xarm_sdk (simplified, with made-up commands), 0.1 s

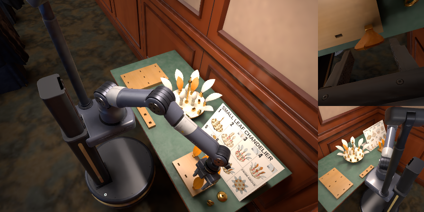R 289 -552 100, -29 0 -96, -1 -100 0, 61. Base. Camera -55 -752 1096, 31 55 -78, 88 -48 1
arm.set_servo_cartesian([289.1, -552.3, 99.8, 179.9, 16.7, -0.7])
arm.set_gripper_position(470)
base.move(0.0, 0.0, 0.0)

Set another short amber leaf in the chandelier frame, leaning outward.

arm.set_servo_cartesian([284.7, -551.7, 71.9, 179.9, 16.7, -0.7])
base.move(0.0, -0.1, 0.0)
